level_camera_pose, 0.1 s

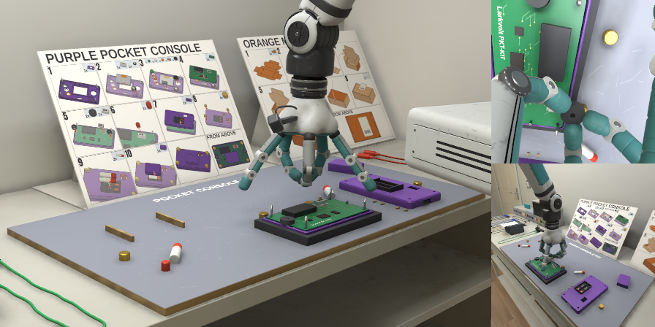R 106 355 1262, -1 100 0, -1 0 100, 19, tips 0 -17 132, 101 -33 138, 10 14 132, -10 14 132, -106 -34 136. Base. Camera 424, 1 25 97, 100 -2 0
R527589565499600500499500600019t500500500i500500500m500500500r500500500l500500500 B500500500

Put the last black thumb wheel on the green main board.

R540592567499600500518500598015t500501499i499500500m499499499r501498499
